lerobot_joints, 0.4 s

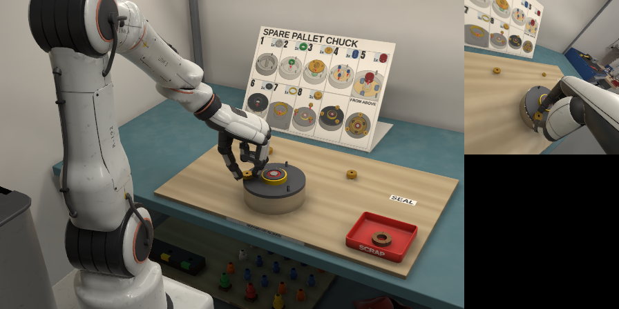R joints -17 -3 131 -64 53 86, 520 20 89, 1 0 -100, 67 -75 1, 7, tips 21 46 176, 22 87 178, 9 62 93, -14 58 83, -30 58 75. Torso joints 481. Base. Camera -450 -595 776, 72 49 -49, 53 -85 -6
{"j1.pos": -16.6, "j2.pos": -2.6, "j3.pos": 131.5, "j4.pos": -64.3, "j5.pos": 52.5, "j6.pos": 86.0, "grip.pos": 5, "thumb_x.pos": 21.2, "thumb_y.pos": 46.2, "thumb_z.pos": 176.4, "index_x.pos": 21.8, "index_y.pos": 87.0, "index_z.pos": 178.5, "middle_x.pos": 9.5, "middle_y.pos": 62.0, "middle_z.pos": 93.5, "ring_x.pos": -13.8, "ring_y.pos": 58.0, "ring_z.pos": 83.2, "little_x.pos": -30.4, "little_y.pos": 58.4, "little_z.pos": 75.1, "t1.pos": 481.3, "forward.pos": 0.0, "left.pos": 0.0, "turn_left.pos": 0.0}

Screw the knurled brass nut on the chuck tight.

{"j1.pos": -19.8, "j2.pos": 9.1, "j3.pos": 117.9, "j4.pos": -62.5, "j5.pos": 79.9, "j6.pos": 99.5, "grip.pos": 0, "thumb_x.pos": 21.6, "thumb_y.pos": 53.4, "thumb_z.pos": 174.1, "index_x.pos": 23.0, "index_y.pos": 77.9, "index_z.pos": 175.4, "middle_x.pos": 9.5, "middle_y.pos": 63.0, "middle_z.pos": 89.2, "ring_x.pos": -14.3, "ring_y.pos": 59.5, "ring_z.pos": 80.4, "little_x.pos": -30.4, "little_y.pos": 59.3, "little_z.pos": 72.5, "t1.pos": 481.3, "forward.pos": 0.0, "left.pos": 0.0, "turn_left.pos": 0.0}
